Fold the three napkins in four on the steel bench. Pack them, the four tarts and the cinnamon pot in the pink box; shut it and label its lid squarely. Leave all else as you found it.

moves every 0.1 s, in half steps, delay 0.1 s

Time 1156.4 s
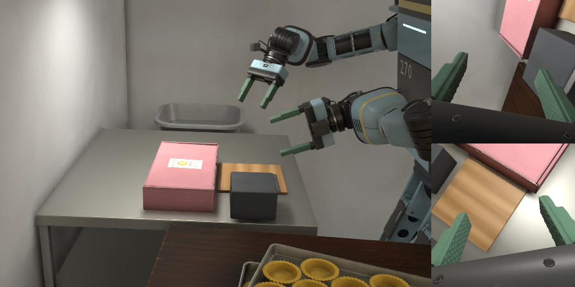C521 R527597594454579458433500574080e591573681 L537600531407536505536593498078e595566453

B479500500
hold
hold
hold
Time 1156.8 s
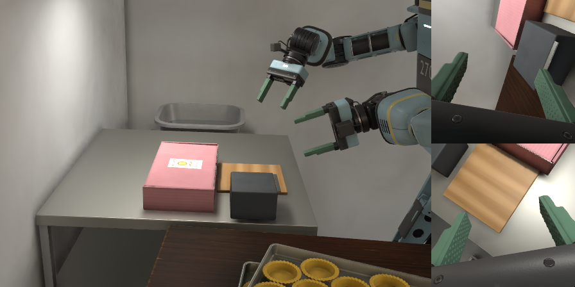C521 R538597594454579458433500574080e602572680 L547600531407536505536593498078e606566452

R500500500
hold
hold
hold
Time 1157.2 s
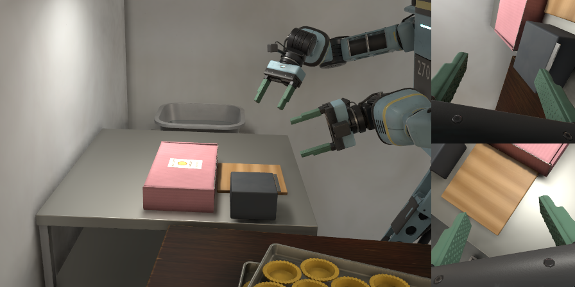C521 R537597594455579458433500574080e601572680 L546600531407536505536593498078e606566452

hold
hold
hold
hold
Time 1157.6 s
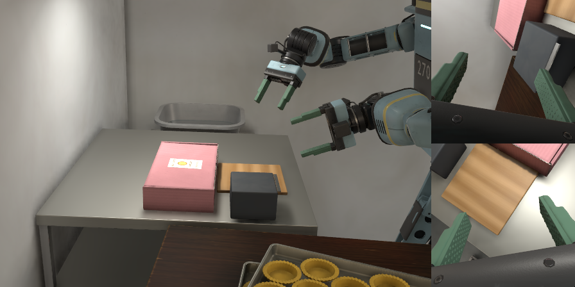C521 R537598594455579458433500574080e601572680 L546600531407536505536593498078e606566452

hold
hold
hold
hold
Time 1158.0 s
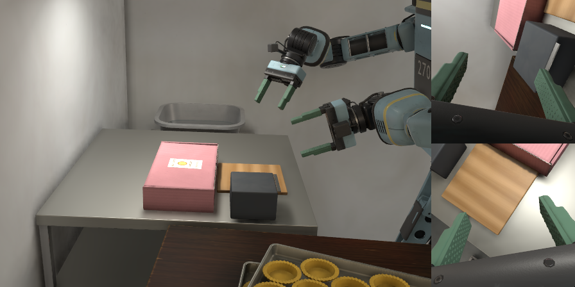C521 R537598594455579458433500574080e601572680 L546600531407536505536593498078e606566452

hold
hold
hold
hold
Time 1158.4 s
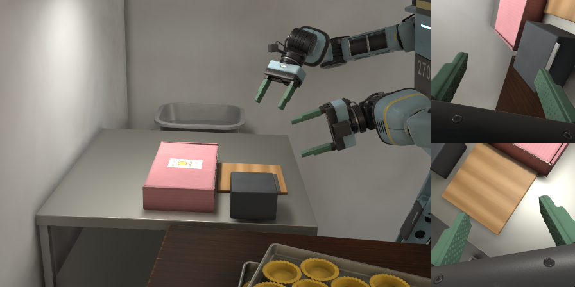C521 R537598594455579458433500574080e601572680 L546600531407536505536593498078e606566452

done
